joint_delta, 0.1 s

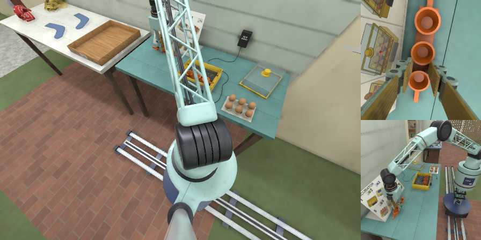R joints 47 63 63 0 55 -48, 714 -739 34, 0 0 -100, -1 100 0, 36. Torso joints 164. Base. Camera 13 153 736, 24 -43 -87, -87 -50 0

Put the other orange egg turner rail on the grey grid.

R500492504500503500491 B500500500
